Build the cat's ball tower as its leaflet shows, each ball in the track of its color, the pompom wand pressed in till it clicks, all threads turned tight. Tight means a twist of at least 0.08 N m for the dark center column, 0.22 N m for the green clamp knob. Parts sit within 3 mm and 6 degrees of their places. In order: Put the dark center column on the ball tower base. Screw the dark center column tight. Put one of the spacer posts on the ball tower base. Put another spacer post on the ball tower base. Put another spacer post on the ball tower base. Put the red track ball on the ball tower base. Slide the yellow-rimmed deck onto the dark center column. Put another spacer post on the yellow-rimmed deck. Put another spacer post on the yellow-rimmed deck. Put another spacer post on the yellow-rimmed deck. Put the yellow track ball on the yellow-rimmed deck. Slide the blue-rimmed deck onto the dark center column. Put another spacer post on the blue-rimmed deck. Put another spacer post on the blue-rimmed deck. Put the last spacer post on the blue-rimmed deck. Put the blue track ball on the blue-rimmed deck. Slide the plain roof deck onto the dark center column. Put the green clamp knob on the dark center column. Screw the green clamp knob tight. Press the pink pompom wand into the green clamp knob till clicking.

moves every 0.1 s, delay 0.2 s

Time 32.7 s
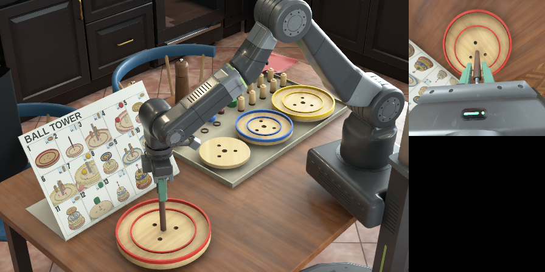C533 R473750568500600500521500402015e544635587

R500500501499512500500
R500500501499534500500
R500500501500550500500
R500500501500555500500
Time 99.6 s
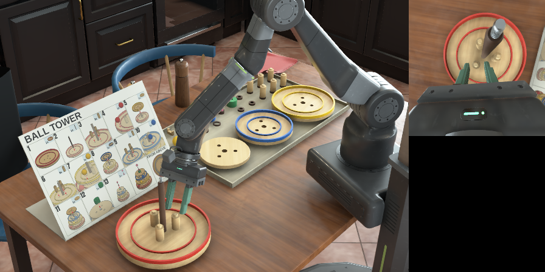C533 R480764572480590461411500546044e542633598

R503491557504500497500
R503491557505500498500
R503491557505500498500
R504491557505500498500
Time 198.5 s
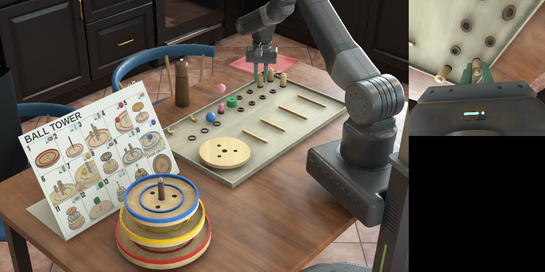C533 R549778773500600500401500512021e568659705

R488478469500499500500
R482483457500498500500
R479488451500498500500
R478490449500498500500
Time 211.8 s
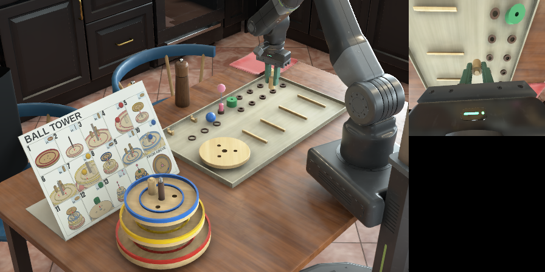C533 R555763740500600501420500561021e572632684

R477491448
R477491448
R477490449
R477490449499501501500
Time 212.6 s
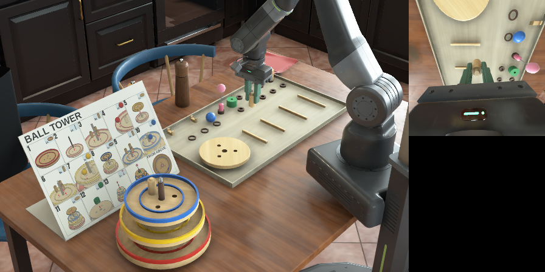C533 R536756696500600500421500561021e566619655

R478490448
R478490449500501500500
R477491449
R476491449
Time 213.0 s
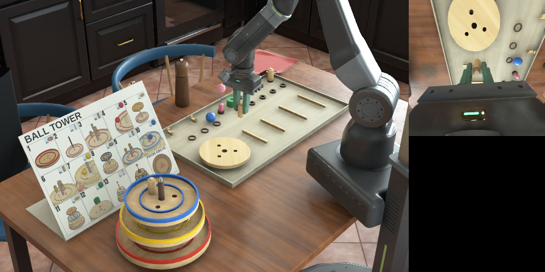C533 R526752674500600500421500561021e565616641

R476490449
R477490450
R477491450
R477491449
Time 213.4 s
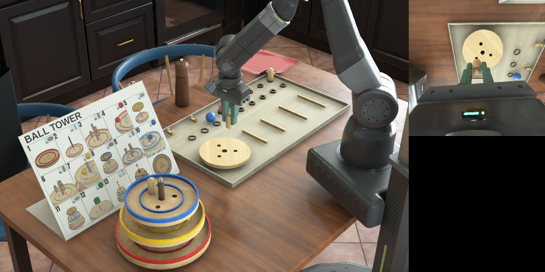C533 R516748651500600501422500562021e565614628

R477491449499501500500
R476490449
R476490450
R476491450
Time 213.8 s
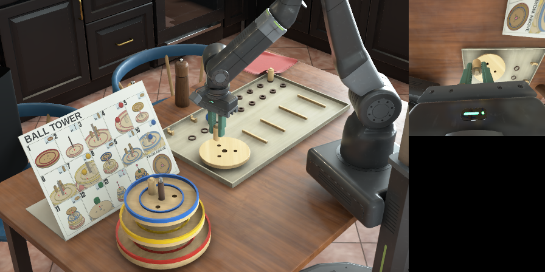C533 R507744629500600501422500563021e565614618

R477491450
R477491449
R477490449
R477491450499501500500
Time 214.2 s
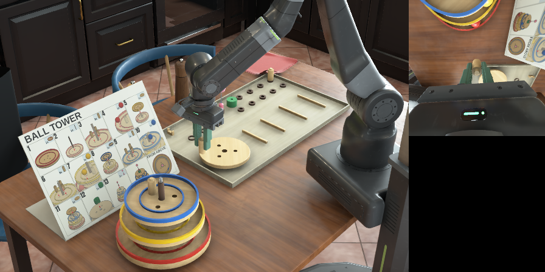C533 R497741607501600501422500563021e562616608

R477491450
R478493451
R481502457
R484512466
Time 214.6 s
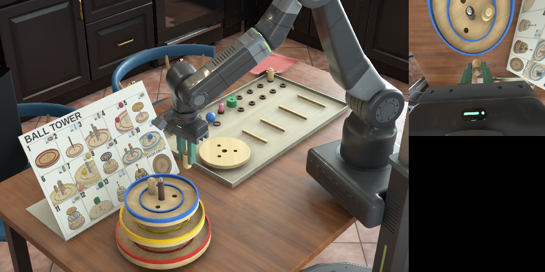C533 R487737585501600500423500563021e558621598

R491520481
R498521494
R501513501
hold
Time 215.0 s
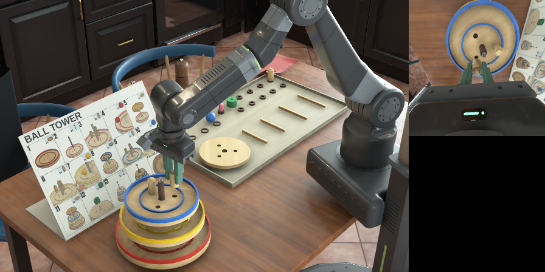C533 R480741570501600500423501563021e552627590

R500500501
hold
hold
hold
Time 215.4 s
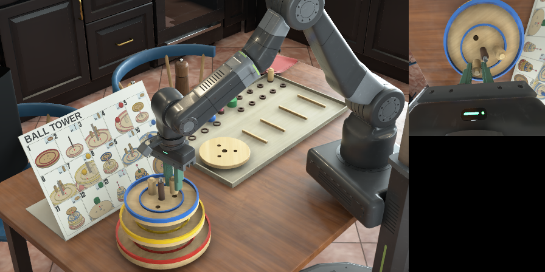C533 R480745570500600500423501563021e551629589

R502499502
R502499503
hold
hold
hold
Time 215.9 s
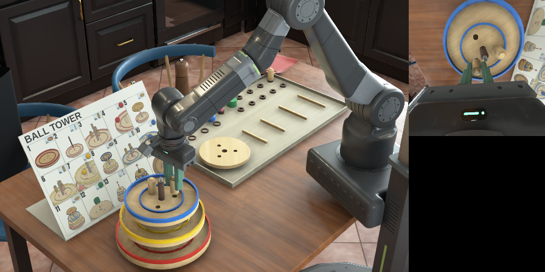C533 R481745570500600500423501563021e551628589

R501504500500500501500
R501507499500500502500
R501508500
R501507501
R500504501
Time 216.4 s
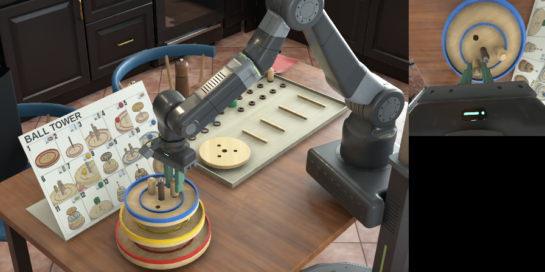C533 R481747570499600500423499563021e551629589

hold
hold
R500501501500500501510
hold
hold
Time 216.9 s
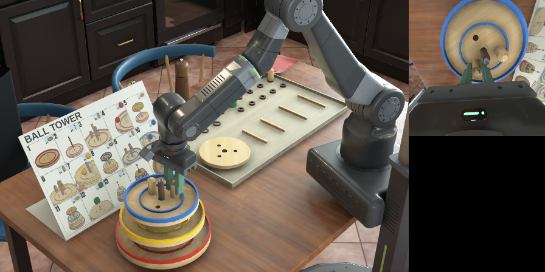C533 R481748570499600500423499563021e550630589

hold
R501498500
R501486500
R502474502500501500505
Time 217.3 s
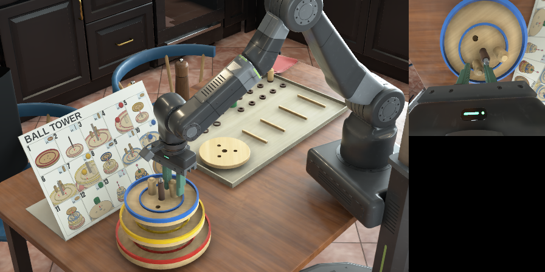C533 R480748570498600500423499563031e550630589

R505469510500505500500
R508473520500510500500
R513486535500512499500
R517500546500513499500
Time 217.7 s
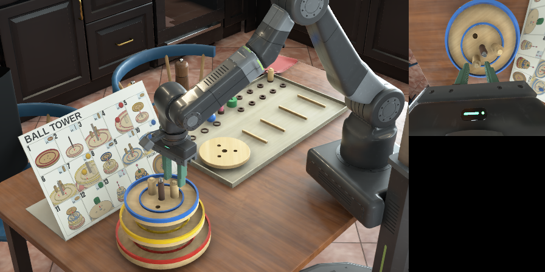C533 R481740571498600500425499566036e554625591

R520506551500514500500
R521506551500514500500
R520506551500513500500
R520507551500513500500
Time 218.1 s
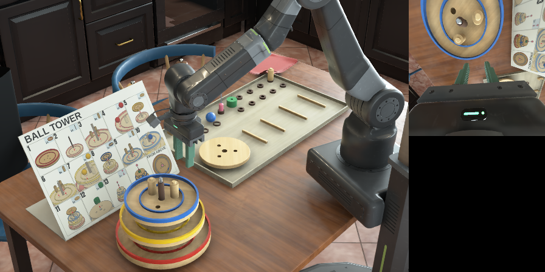C533 R487737589499600500439499579036e559620600

R520506551500513500500
R520506551500514500500
R520506551501514500500
R521507551501513500500
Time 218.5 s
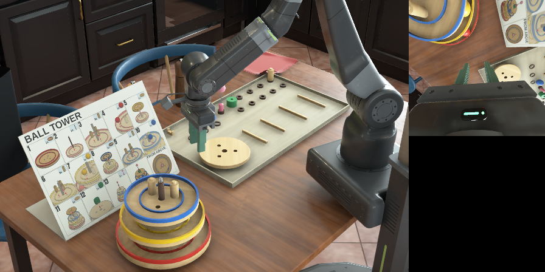C533 R496740611499600500456500590036e562616610

R520507551500513500500
R520506551500514500500
R520506551501514500500
R521506550501513500500
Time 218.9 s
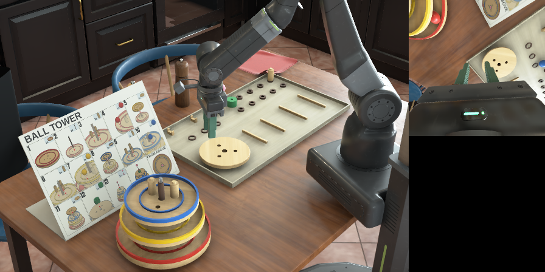C533 R504743633499600500475500597036e564615620

R521506550500513499500
R520506551500514499500
R520506551501514500500
R520506550501513500500
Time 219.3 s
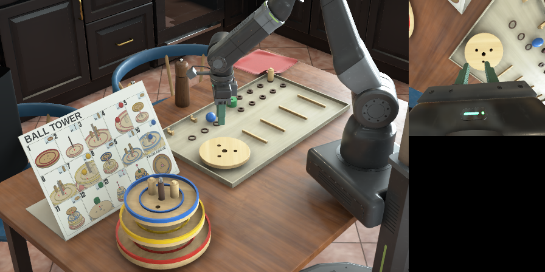C533 R512746655499600500495500600036e564615630

R521507550501513500500
R520507551500514500500
R520506551500514500500
R520506551501513500500
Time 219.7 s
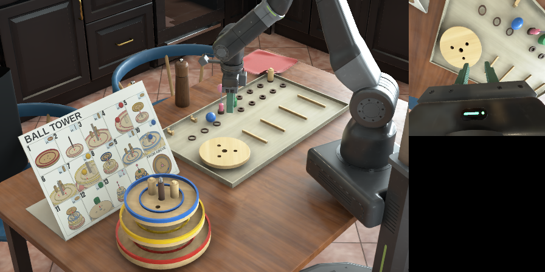C533 R520749677499600500515500599036e564617642

R520506550501513500500
R521506550501514500500
R520506551501514500500
R520506550500513499500
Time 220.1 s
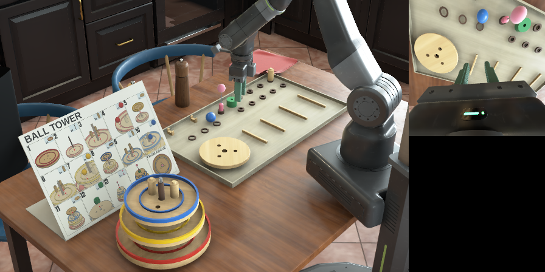C533 R528752699499600500535501594036e564620655

R520506550500513499500
R520506550501514500500
R521506549501514500500
R521506549500513500500
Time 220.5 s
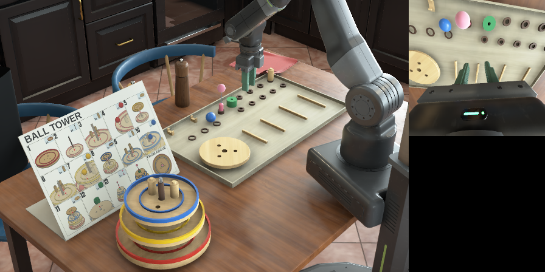C533 R536755721500600500553500585036e566626669

R520506550500513500500
R520506550501514500500
R520506550501514500500
R520506550501513500500
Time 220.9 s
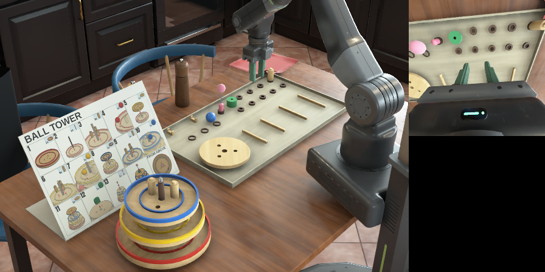C533 R544758743500600499569501572036e569633683

R520506550500513500500
R520506549500513500500
R520506548501514500500
R518506545501513500500
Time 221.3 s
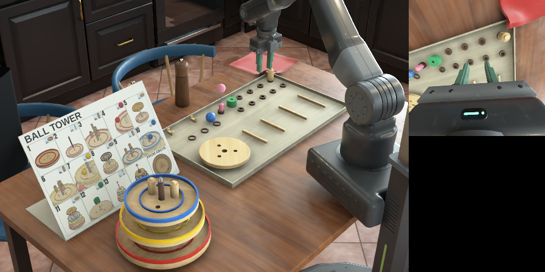C533 R552761765500600499582501557036e572643696

R513509533501509500500
R507512518500505500500
R503508506
R501502501501500500500
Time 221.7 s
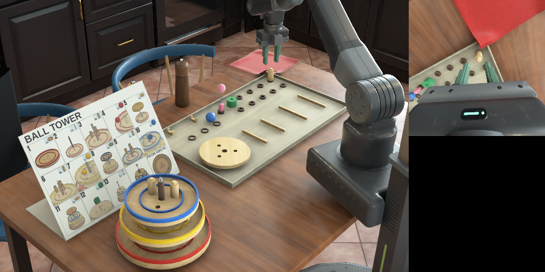C533 R559765784500600500591501541036e576656707

hold
hold
hold
hold
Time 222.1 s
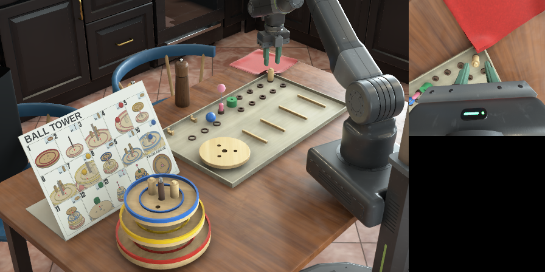C533 R560767786500600500592500540036e576658709

R499499498
R499499497
hold
hold
hold
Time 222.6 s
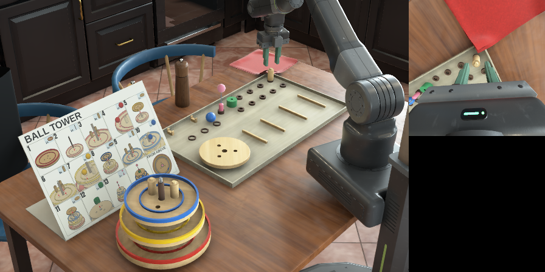C533 R559767785500600500592500540036e576658709

R500508498
R500517496
R500522497
R500519498
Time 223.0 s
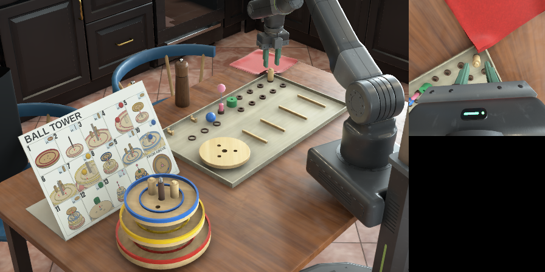C533 R560769785500600500592500540036e575658709

R500515499
R500510499
R500505499
hold
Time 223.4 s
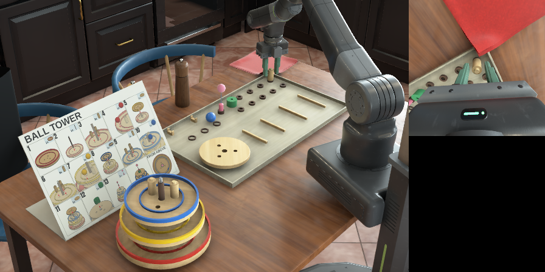C533 R559777784500600500592500540036e574663711

hold
R500499499500500500464
hold
hold
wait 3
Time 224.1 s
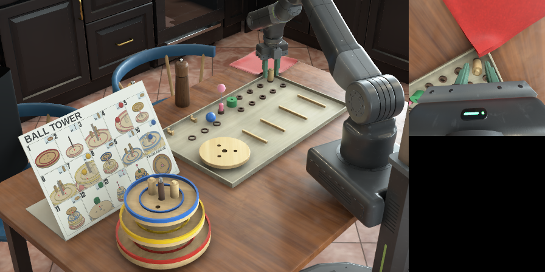C533 R559778784500600500592500540036e574664711

R501497499
R501487499
R499477497
R493474483
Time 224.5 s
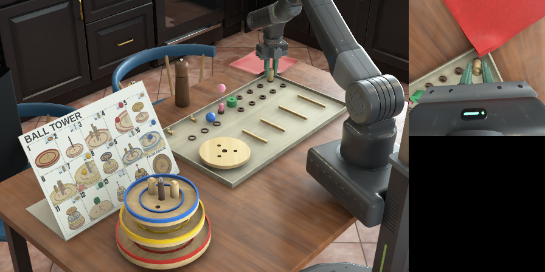C533 R559778784500600500592500540021e574663711

R487477468
R482480456500501499500
R480485450
R479487448
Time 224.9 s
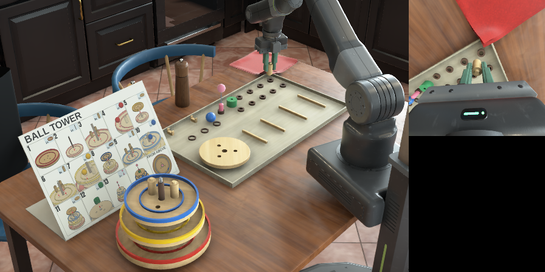C533 R557768778500600500592500540021e574654705

R479487449
R479487449
R479488448
R479487448
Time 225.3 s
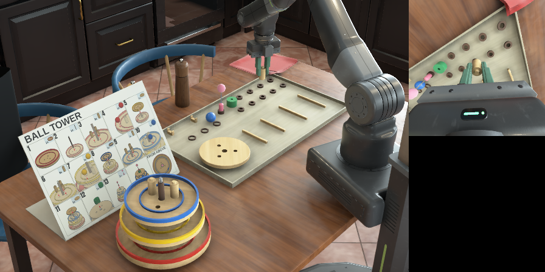C533 R548762756501600500592499539021e570640692

R479487448
R480487449
R480488449499501501500
R480488449
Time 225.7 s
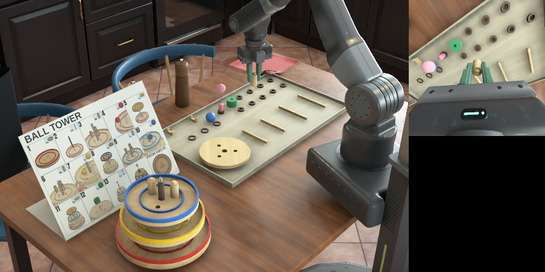C533 R539757734501600500592499539021e566630677

R479487448
R479487449500500500500
R480487449
R480487449
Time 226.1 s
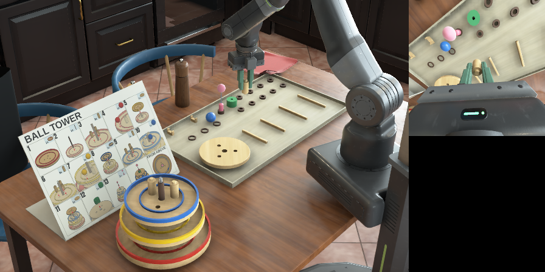C533 R531752712500600500593500538021e565623662

R480487449
R480488449
R480488449499501500500
R480487449
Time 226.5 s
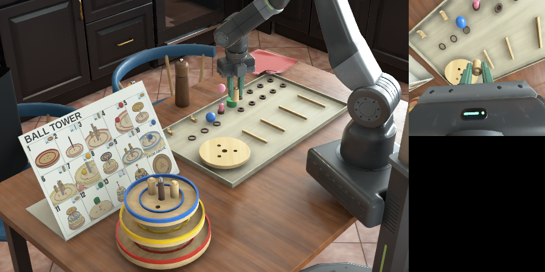C533 R522747690500600501593499538021e565617648

R480487449
R480487449
R479487449
R479488449
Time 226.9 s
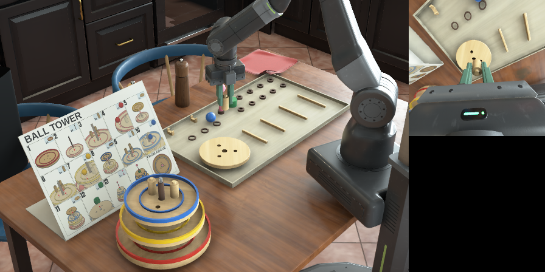C533 R513742668501600500593499537021e566614636

R479488449
R480487449
R480487449499501501500
R479487450
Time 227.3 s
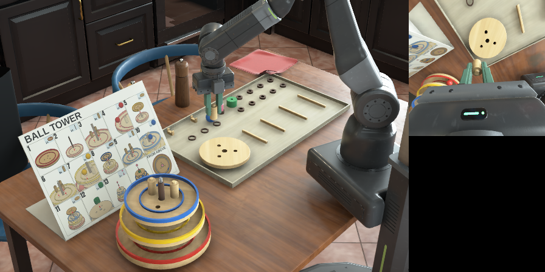C533 R504737645501600500593499537021e567613625

R479487450
R480487449
R480488449
R479488450
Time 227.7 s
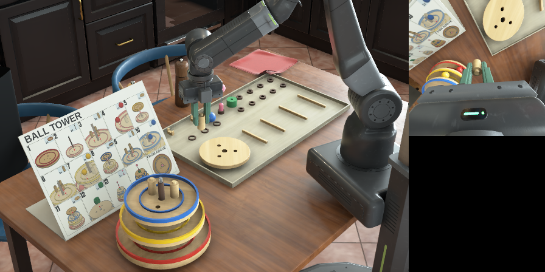C533 R496731623500600500593500536021e567613616

R479488450
R480487450
R480488450500501500500
R480487450
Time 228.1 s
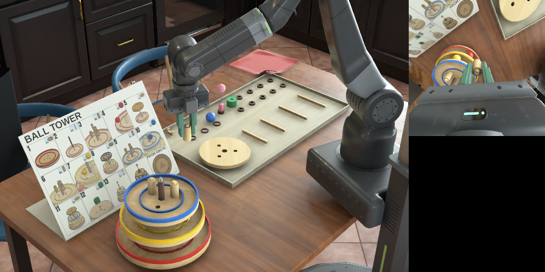C533 R487726601500600500593500536021e564616607

R480488450
R480489450
R480494451
R483512459
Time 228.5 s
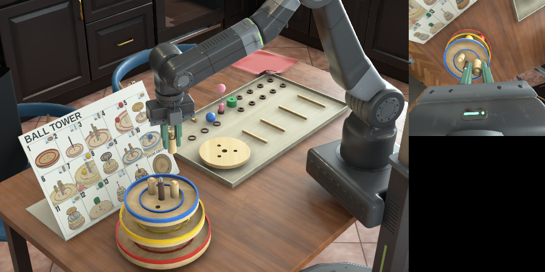C533 R478721579501600501594499535021e559620598

R487531469
R493545484
R498549495499501501500
R501541501
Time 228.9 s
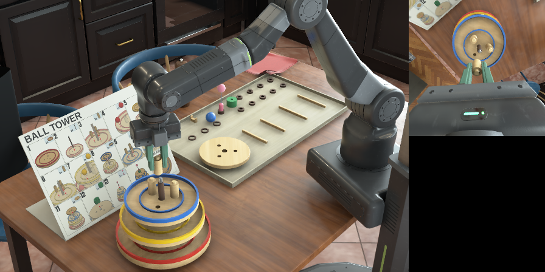C533 R471726561501600501593499535021e551629587

R501528502
R501514502
hold
hold
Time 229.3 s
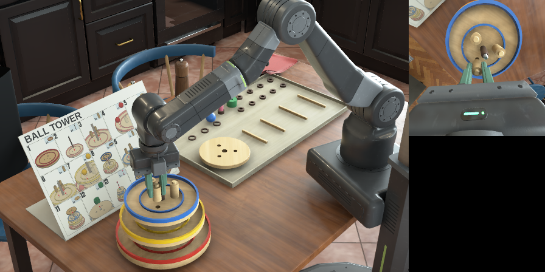C533 R470743559500600500594500535021e546636584

hold
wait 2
R501499502
hold
R501499502
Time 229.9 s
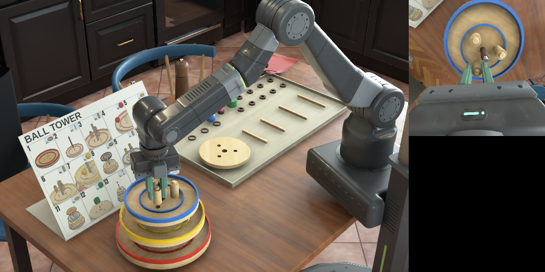C533 R470744559500600500594500535021e545636584

hold
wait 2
R500504500
R500508499
R501509499
